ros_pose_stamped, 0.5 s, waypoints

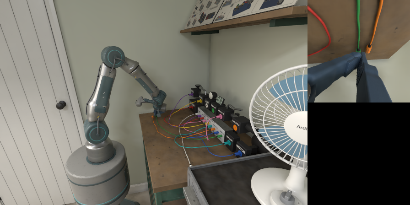R 415 294 40, -2 67 -74, -94 24 24, 0. Base. Camera 268 -860 568, 11 93 -35, 99 -14 -7
pose: {position: {x: 0.4145, y: 0.2939, z: 0.0402}, orientation: {x: -0.540, y: 0.761, z: 0.299, w: 0.197}}
gripper: {position: 0.0000}
base: {forward: 0.0000, left: 0.0000, turn_left: 0.000}

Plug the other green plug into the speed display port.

pose: {position: {x: 0.4233, y: 0.2931, z: 0.0230}, orientation: {x: -0.541, y: 0.762, z: 0.297, w: 0.195}}
base: {forward: 0.0006, left: 0.0002, turn_left: 0.000}
